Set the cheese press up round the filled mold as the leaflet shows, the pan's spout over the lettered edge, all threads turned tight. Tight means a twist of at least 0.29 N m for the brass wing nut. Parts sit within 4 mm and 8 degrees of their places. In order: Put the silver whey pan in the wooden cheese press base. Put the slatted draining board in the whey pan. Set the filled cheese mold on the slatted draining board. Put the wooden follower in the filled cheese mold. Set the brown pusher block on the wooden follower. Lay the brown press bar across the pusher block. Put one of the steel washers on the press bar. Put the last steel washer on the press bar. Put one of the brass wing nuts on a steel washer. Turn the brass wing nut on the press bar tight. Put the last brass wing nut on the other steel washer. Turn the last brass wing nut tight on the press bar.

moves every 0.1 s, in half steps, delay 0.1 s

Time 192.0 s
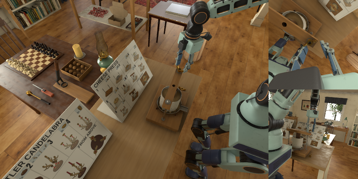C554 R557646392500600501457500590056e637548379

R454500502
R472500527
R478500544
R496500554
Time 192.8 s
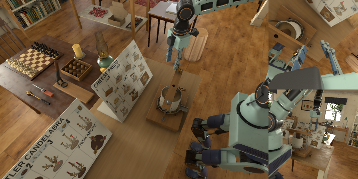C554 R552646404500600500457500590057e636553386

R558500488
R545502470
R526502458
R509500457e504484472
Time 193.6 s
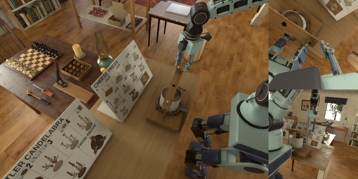C554 R558646392500600501456500590056e637547378

R453500503
R472500527
R478500544
R496500554
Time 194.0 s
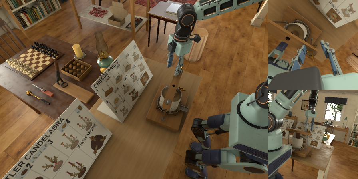C554 R548646394501600500456500590057e630551383

R514500557
R534500547
R546502533
R555502509
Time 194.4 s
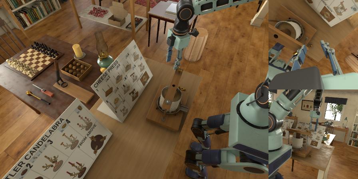C554 R552646404500600500457500590057e636552385

R557500486
R547500469
R529500459
R509500457
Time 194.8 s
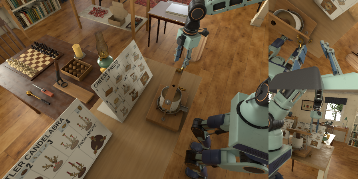C554 R563646399500600501457499590055e644548378

R492500460499500498490
R475500464
R467500466
R476500480
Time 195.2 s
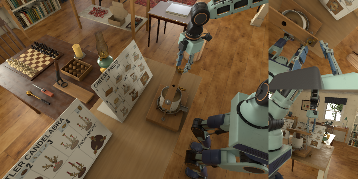C554 R559646392500600500457500590046e640546376

R490500492
hold
R501500502498500501465
hold
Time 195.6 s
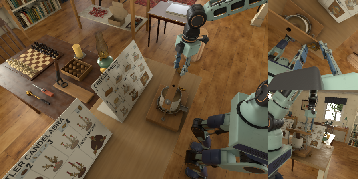C554 R558646390500600500457500590046e639546376

R501500502
hold
hold
hold
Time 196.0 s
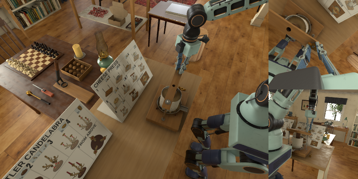C554 R558647391500600500457500590021e639547377

hold
hold
R500500500500540500500
R500502500500582500500
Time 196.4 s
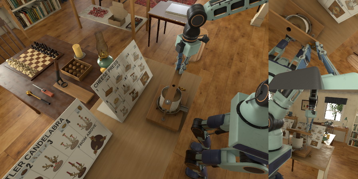C554 R558647391500600499467500594020e639545375

R500502500500596500500
R500502500500596500500
R500502500499596498500
R500502500499596498500
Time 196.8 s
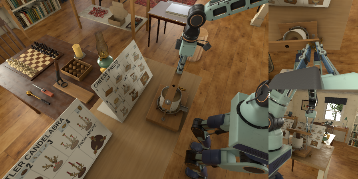C554 R558647391500600500539500592020e633540364

R500502500500596500500
R500502500500596500500e479488461
R499502498500596500500
R499502498500592500500
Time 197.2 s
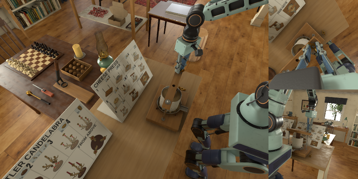C554 R558647391500600500594500534020e629538356

R499502498500582500500
R499502498498572501500
R497502499498560501500
R497502499498548501500
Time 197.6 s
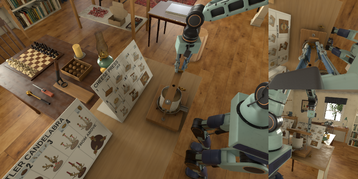C554 R558647391500600500599500486021e627537354

R497502499500528500500
hold
hold
R498502501498502501500
R498502501498500501523
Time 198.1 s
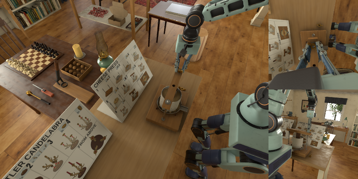C554 R558647391500600501598500480022e627537354

hold
R500502500500500500500
hold
hold
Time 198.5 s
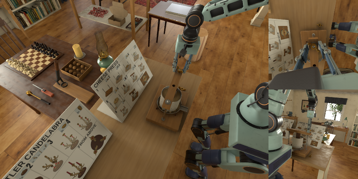C554 R558647391500600500598500480045e627537354

hold
R500476500e499494479
R499450498500498500500e500490462
R499438498500484500500e504490460
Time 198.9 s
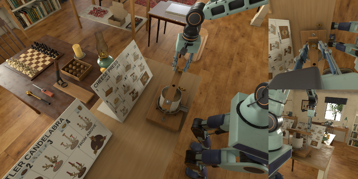C554 R558641390500600500598500481045e627536349

R501438502502472499500
R500442504502466499500
R499446505502462499500
R496452509502462499500
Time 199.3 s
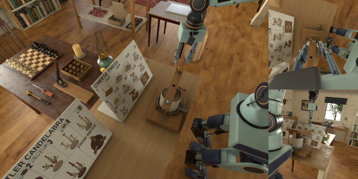C554 R558628391500600501600500505045e628534342

R497458511502462499503
R502462511503462501500
R506468510503462501503
R508474509502462499500
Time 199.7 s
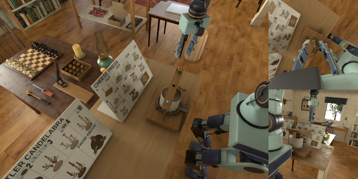C554 R558619394499600503593500537049e628534339

R509482511502464499503
R513488513503462501500
R518496515503462501504
R522506517503464501500
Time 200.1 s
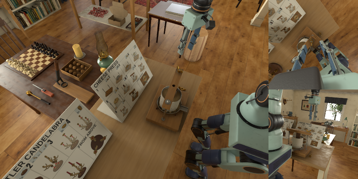C554 R561617396497600504580500559056e627534336

R525516518501462502504
R527526517501462502500
R528534518503462501503
R523540514502462499500
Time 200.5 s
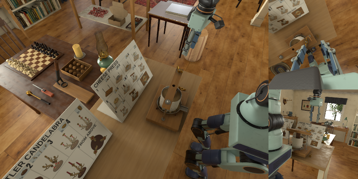C554 R567624400495600503557500582063e627534333

R518544510502462499500
R517548508501462502500
R518550506501462502503
R515550502501464502500
